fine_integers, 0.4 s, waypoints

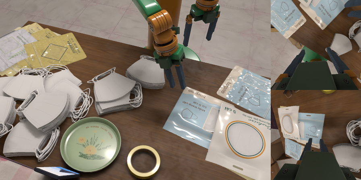R 354 -161 123, 27 23 -93, -70 -61 -36, 27. L 226 -28 170, 0 0 -100, 0 -100 0, 80. Camera 808 -473 755, -59 22 -78, 34 94 0
35435,-16090,12278,-25485,11587,-2184,2666,22581,-2808,17009,-31385,-1,39,8000

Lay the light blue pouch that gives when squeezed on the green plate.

35449,-16172,8622,-25483,11583,-2201,2666,22609,-2819,13388,-31402,-2,16,8000
